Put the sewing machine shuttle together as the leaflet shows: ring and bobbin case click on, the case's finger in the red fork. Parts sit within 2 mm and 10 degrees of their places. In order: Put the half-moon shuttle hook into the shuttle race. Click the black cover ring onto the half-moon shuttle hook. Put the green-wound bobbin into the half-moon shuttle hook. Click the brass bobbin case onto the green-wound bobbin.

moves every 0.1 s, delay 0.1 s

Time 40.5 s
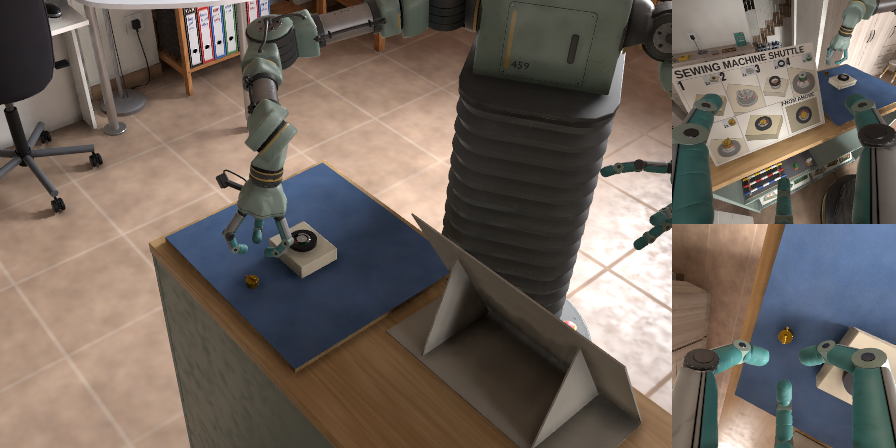C541 R462758528486598484585521548037t500474633i523513633m477514632e469692608 L626716508412537471456459580142t500582647i571459647m429459647e704749561

R494515494511512489500
R496517496508509492500
R497516498506506495500
R499512500
hold
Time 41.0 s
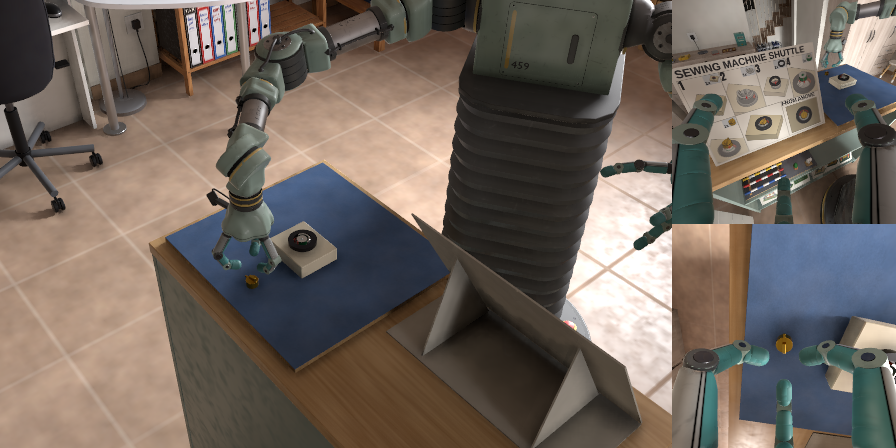C541 R460765526500600499594501535037t500474633i523513633m477514632e474694595 L626716508412537471456459580142t500582647i571459647m429459647e704749561

hold
hold
hold
R500507501
R500515501
R500520501
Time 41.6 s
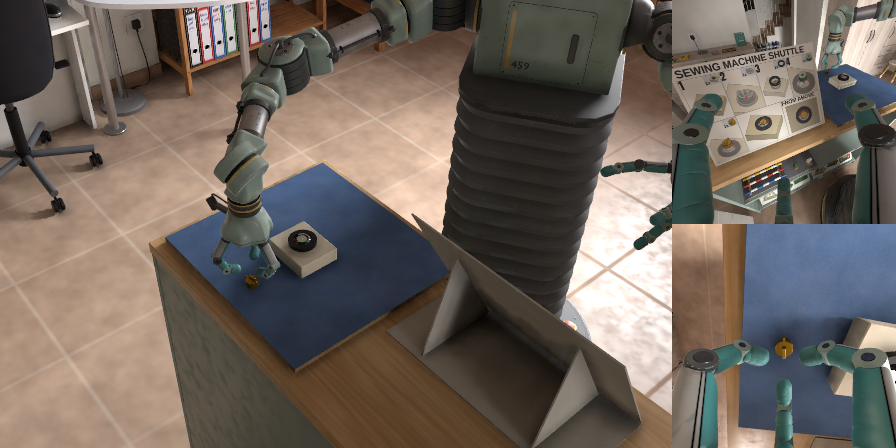C541 R460767526500600500594500535037t500474633i523513633m477514632e475695593 L626716509412537471456459580142t500582647i571459647m429459647e704749561

R501519501
R501515501
R501510501499501500500
R501505501
hold
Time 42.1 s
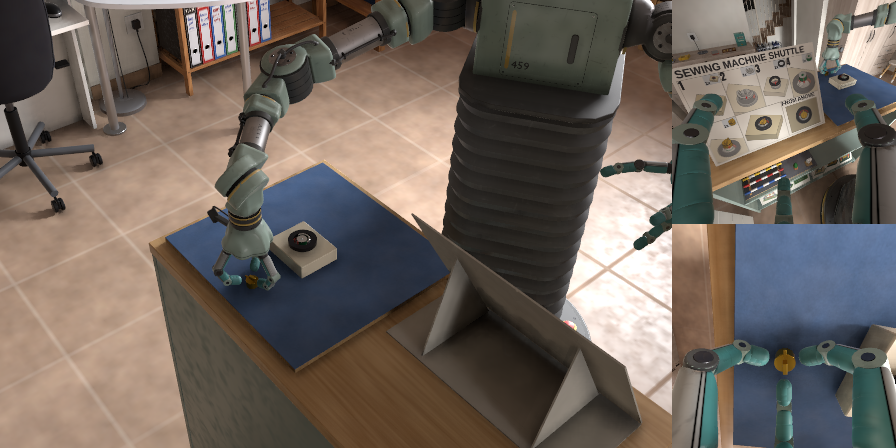C541 R460775526500600500594500534037t500474633i523513633m477514632e477699592 L626716508412537471456459580142t500582647i571459647m429459647e704749561

hold
hold
Rt500504500i496498500m503498500
Rt500505500m504498500
Ri496498500m504498500
Rt500503500i496498500m504498500
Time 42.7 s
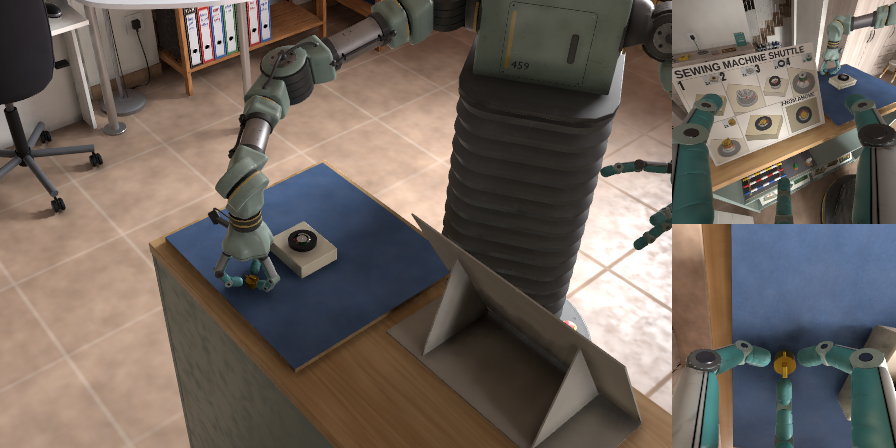C541 R460775526500600500594500534032t500477633i521512633m478512632e477700593 L626716508412537471456459580142t500582647i571459647m429459647e704749561

Rt500503500i496498500m504498500
Rt500503500i496498500m504498500
Rt500503500i496498500m504498500
Rt500504500i496498500m504497500
Rt500504500i500500499m499500500
